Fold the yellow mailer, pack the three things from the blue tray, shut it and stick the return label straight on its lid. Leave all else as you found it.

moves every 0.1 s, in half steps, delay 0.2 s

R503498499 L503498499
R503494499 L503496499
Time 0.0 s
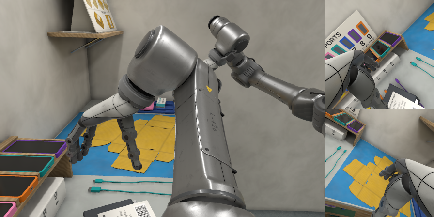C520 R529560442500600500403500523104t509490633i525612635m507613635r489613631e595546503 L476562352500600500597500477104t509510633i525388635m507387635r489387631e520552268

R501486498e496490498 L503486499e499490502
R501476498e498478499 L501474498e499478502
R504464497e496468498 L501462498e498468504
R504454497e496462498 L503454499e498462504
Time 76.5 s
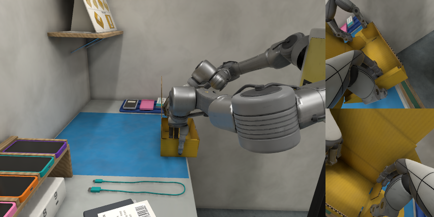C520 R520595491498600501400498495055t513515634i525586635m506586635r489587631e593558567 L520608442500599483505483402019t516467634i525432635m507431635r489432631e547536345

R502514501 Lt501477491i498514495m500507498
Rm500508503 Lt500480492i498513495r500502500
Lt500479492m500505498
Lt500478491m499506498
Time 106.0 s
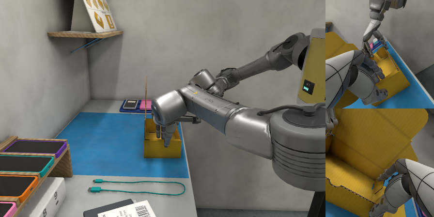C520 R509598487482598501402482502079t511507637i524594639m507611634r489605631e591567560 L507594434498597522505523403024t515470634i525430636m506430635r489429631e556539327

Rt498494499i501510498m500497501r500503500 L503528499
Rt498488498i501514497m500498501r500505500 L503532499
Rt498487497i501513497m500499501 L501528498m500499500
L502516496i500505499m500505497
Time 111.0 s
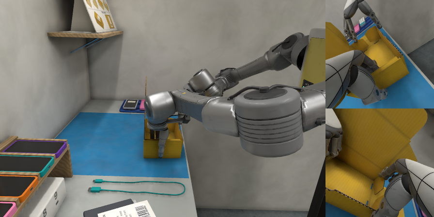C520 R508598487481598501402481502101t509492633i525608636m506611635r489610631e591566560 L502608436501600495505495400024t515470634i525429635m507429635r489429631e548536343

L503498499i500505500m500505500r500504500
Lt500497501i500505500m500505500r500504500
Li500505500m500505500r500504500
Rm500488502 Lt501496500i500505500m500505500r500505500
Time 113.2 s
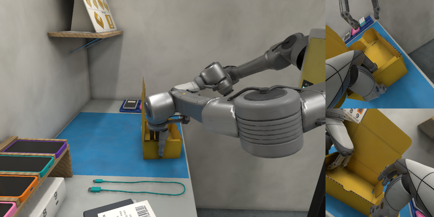C520 R517586479471596497405471489058t513516634i524593635m506586635r489586631e592565562 L502608436500600495506495400004t517461634i523441635m506441635r489442631e548536343

R536508404493472521500t501508500i500490500m500490500r500495500e506550463 Lt501472488
R530514407492472520500t501505500i500489500m500495500r500495500e509548462 Lt501472488
R522520414490474520500t501504500i500490500m500497500e511544465 Lt501472488
R515522424491476518500t501503500i500495500r500497500 Lt501472488
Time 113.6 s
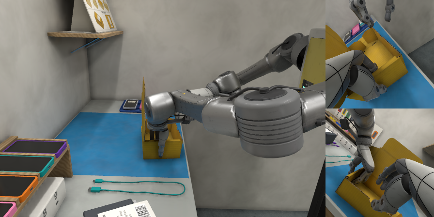C520 R525586460457589487415455473033t515527634i524579635m506572635r489573631e593575555 L502608436500600495506495400004t517461634i523441635m506441635r489442631e548536343

R505526439493480514500t500501500i500499500 Lt501472488
R497526453493486510500t500506498i500497499m500497499 Lt501472488r500504498
R492522469495492504500t500501500i500498500m500499500 Lt500472488m500506497
R489514478t500504499i500497499 Lt500472488
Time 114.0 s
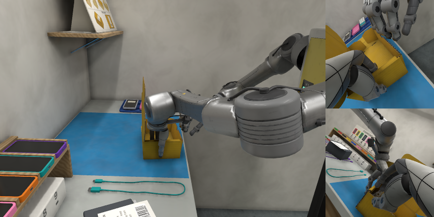C520 R528590443449582474427443462023t515531634i524571636m506569635r489570631e595584548 L502608436500600495506495400004t517461634i523441635m506441635r489442631e548536343

R488508489t500507498i500496499m500499499 Lt500472488
R493506496t500499500i500501500m500501500 Lt500472488
R498502499t499496501 Lt500472488
Lt500472488i499515494
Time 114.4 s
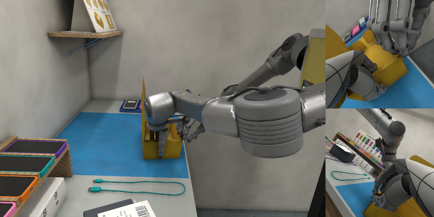C520 R525594438448580471430441460015t516536633i524567634m506568635r489570631e595586545 L502608436500600495505495400004t517461634i523441635m506441635r489442631e548536343

Lt500472488
Lt500472488
Lt499472488i497514494
Lt499472488
Lt499472488
Lt499472488
Lt499472488
Lt499472488
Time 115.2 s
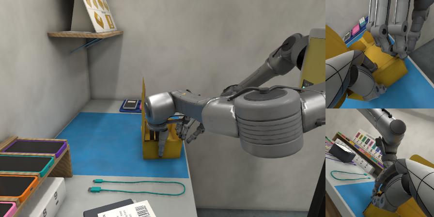C520 R525594438448580471430441461021t516532634i524569635m506569635r489570631e595587544 L502608436500600495506495400004t517461634i524441635m506441635r489442631e548536343

Lt499472488
Lt499472488
R495500502500498500500 Lt499472488
R487500504500494500500 Lt499472488
R483500502500492500500 Lt498472488
R483500502 Lt498472488
R484500501e487488504 Lt498472488
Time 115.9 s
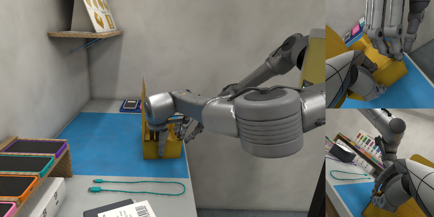C520 R523594438449580469431441459021t516532634i524569635m506569635r489570631e595585545 L502608436500600495506495400004t517461634i524441635m506441635r489442631e548536343

R488502498 Lt498472488
R492502498t500501500 Lt498472488
Lt498472488
Rt500502500 Lt498472488
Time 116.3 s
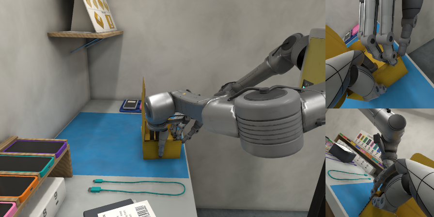C520 R520595438450580469431441458022t515531634i524569635m506569635r489570631e592583546 L502608436500600495506495400004t517461634i524441635m506441635r489442631e548536343

Lt498472488
Lt498472488
Rt500502500 Lt497472488
Lt497472488m500505498
R498504499t500502500 Lt497472488
R498508499 Lt497472488
R498512499t500502500 Lt497472488
R498512499 Lt497472488
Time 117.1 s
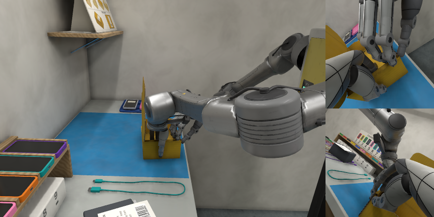C520 R520595438450581469431441458021t516532634i524569635m506569635r489570631e592583546 L502608436500600495506495400004t517461634i524441635m506441635r489442631e548536343

R498512499 L504508497t497472488
R496514498500498500500 Lt497472488
R496516498 L503510499t497472488
R496518500m501498501 L503512499t497472488
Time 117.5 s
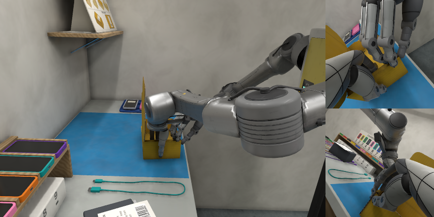C520 R520596438449580468432440458020t516534634i524569635m506570635r489570631e593584546 L502608436500600495506495400004t517461634i524441635m506441635r489442631e548536343

R495518497 Lt496472488
Rm501497501 Lt496472488
Rt500499500m500496501 Lt496472488
R492516498 Lt496472488
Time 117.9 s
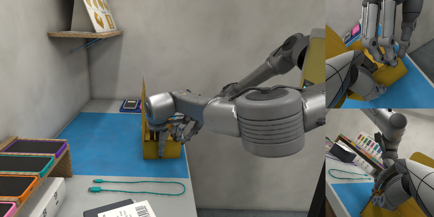C520 R520596438449579468433439458021t516533634i524569635m507571635r489570631e594584546 L502608436500600495506495400004t517461634i524441635m506441635r489442631e548536343

Rm500495502 Lt496472488
Rt500503499m500500501r500498500 Lt496472488
Rt501508498i500498499r500496500 Lt496472488
Rt501508498i500497499r500497500 Lt496472488
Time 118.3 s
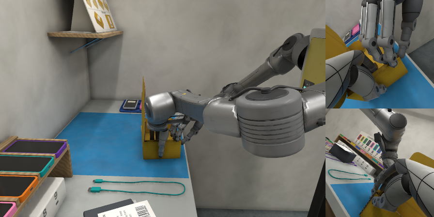C520 R520596438448579468433439458021t515532634i524569635m507570635r489569631e594584546 L502608436500600495506495400004t517461634i524441635m506441635r489442631e548537343

Rt501507499m500499501 Lt496472488
R494518499t500507499 L503514499t496472488i499513495
R494522499t500506499 Lt495472487
R492526498 L505516498t495472488
R492528498t500505499 L505518498t495472488i497512495
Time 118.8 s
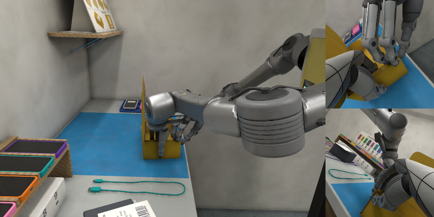C520 R520596438449579468433439458018t516534634i524566634m507572634r489566631e594585546 L502608436500600495506495400004t517461634i524441635m506441635r489442631e548537343

R492532498t500505499m500497501 Lt495472487
R493534496t500504499 L504520500t495472487
Rt500504499 L503522499t495472488
R490534497t500503499 L503524499t503471488i498515494m500507497r500502499
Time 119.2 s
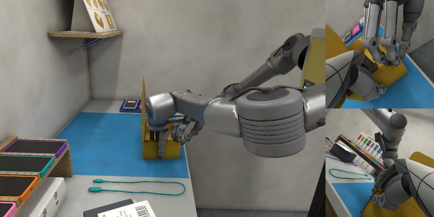C520 R520597438448579467434438458018t516536634i524566634m507574634r489566631e595585546 L502608436500600495506495400004t517461634i525441635m506441635r489442631e548537343

Rt500503499 Lt503471488
Rt500502499 Lt503471488
R490532497t500502499 Lt503471488m499506497
Lt503470488
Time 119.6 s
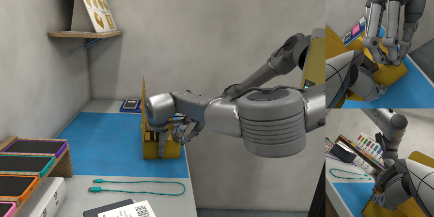C520 R521597438447578467434438458017t517538633i525566634m507576633r489566631e596586545 L502608436500600495506495400003t517462634i526442635m507442634r489443630e548537343

Rt500502500 Lt503470488
R490532497t500502500 Lt503470488
Rt500502500 Lt503470488
L504524497t503470488
Lt503472489i496513495r500501500
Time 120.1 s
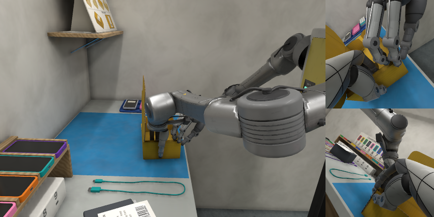C520 R521597438447578467434437458017t517538633i525567634m507577633r489566631e596587545 L502609436500600495506495400004t516462634i526443635m506443634r489443630e548537343

L504520497t502478492i497509496m500503498
R489532499 L504516497t502483495i498507497m500502499r500499500
L504512497t501487496i499505498m500501500
L504508497t501489497i499504499m500501500
L503508499t501491498i500504499r500499500
Rt499501500i500500501 L503508499t501493498i500503499
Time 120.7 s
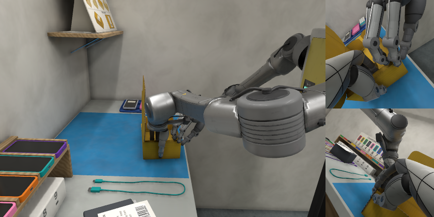C520 R521597438447578467434437458017t517538633i525567634m507577633r489566631e597587545 L502608436500600495506495400005t516462634i524441635m506442634r489442630e548537343

R491532500t499500500i500501501 Lt501493498m500501500r500499501
Lr500499501
Rt499500500m499494502 Lt501494499
Li500503499
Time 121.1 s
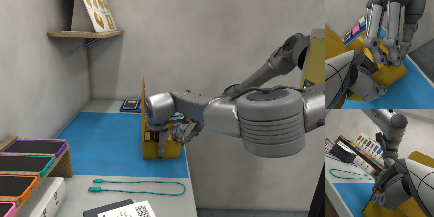C520 R521597438447578467434437458018t517538633i525567635m507577633r489566631e597587546 L502608436500600495506495400006t516463634i525441635m506441635r489441631e548537343

Lt501495499r500501500
hold
Rt499499500 Li499502499
hold
Rt499500500 Lt501494498i499503499
R491534500t500503499i500499499m500493501 L503506499t501490497i499506498m500503498r500501500
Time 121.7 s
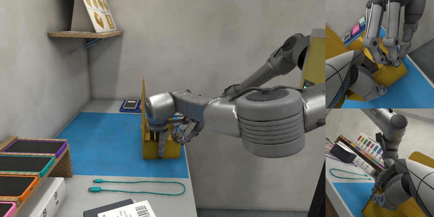C520 R520597438447578467434437458018t517538633i525567635m507577633r489566631e597587546 L502608436500600495506495400006t516463634i525440635m506441635r489441631e548537343

R493538501t500503499 Lt502487496i499508498m500504498r500502499
R493542501t500502500 L502506501t502487496
R496544500 L502508501t502487496
R496546500t499501500 Lt502486496
R494548499t499500500 L503510499t502486496r500500501
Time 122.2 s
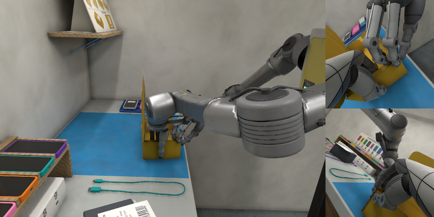C520 R521598439446578467435437458018t517539632i525568635m507578633r489566631e598587546 L502608436500600495506495400005t516462634i524441635m507441634r489442631e548537343

R493548501t499500500
R493548501t499500500
R491548500t499500500 L502512501t502486496r500502499
Rt499501500
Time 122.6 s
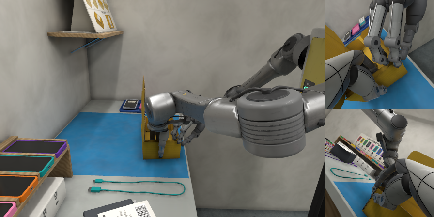C520 R521599439446577466436436458021t517540633i525571635m507582633r489566631e599588545 L502609436500600495506495400005t516463634i524441635m507442634r489442632e548537343

R489546499505502487500t499501500
Rt499500500i499495499
Rt499500500
R496502498500500500500t499500500m499487502 L496502498500500500500
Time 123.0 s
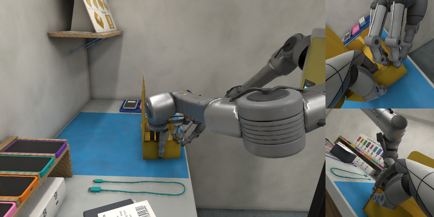C520 R521599439445576466436435458021t517540633i525572635m507583633r489566631e600589545 L502609436500600495506495400005t516463634i524442635m507442634r489443631e548537344

Rt499500500
Rt499500500
Rt499500500
Rt499500499 L503504499
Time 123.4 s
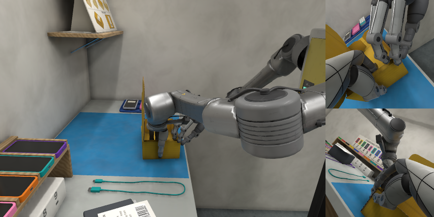C520 R521598439443574466438433459017t517540633i525568635m506578635r489566631e602590545 L501608436500600495506495400005t516463634i524442635m507442634r489442631e548537343

R498526499503500490500t499501499 L503508499
R495554497505500482500t499500500 L505514498
R492566498507500479500t499500500 L505518498
R497496501501500503500t499500500e500500500 L498500499
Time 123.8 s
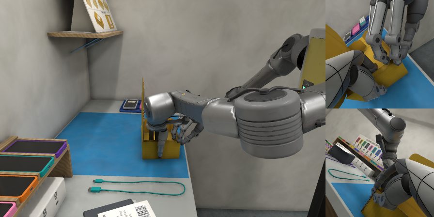C520 R521598439444575466437434459017t517540632i525568635m506579635r489566631e601589545 L501608436500600495506495400005t516462634i524441635m507441635r489442631e548537343

Rt499500500e504504500
Rt499500500
Rt499501500
Rt499501500
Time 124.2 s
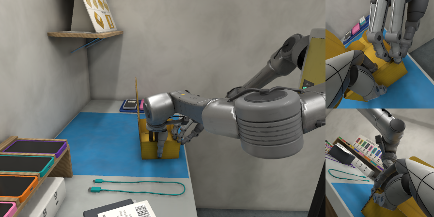C520 R520597439443575466438434459015t517540633i525568634m506573635r489566631e601590545 L501609436500600495506495400005t516462634i524441636m507441635r488442631e548537343

R503514499500500496500t499501500 L506500501
R498540499504502488500t499501500 L508506502
R496560498507502483500t499500500 L512510502
R494560499t499500500e489498494 L510510503i499507497m499504498r500501500
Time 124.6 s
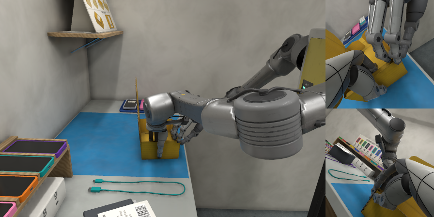C520 R520597439444575465437434459015t517540633i524567634m506574635r489566631e601590545 L501609436500600495506495400005t516462634i524441636m507441635r488442631e548537343

Re493500496
Rt499500500
Rt499500500
Rt499500500
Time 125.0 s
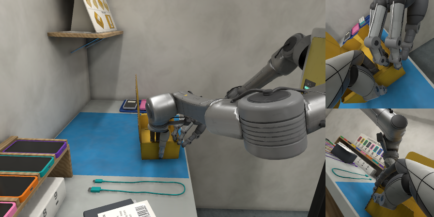C520 R522599438446577466436436458022t517540633i526573636m507583633r489566631e600589545 L502609436499600495506495400005t516463635i524442635m506442634r488443631e548538343

R496502500500500500500 L496502500500500500500
hold
Rt499501499
Rt499501500 L503502499
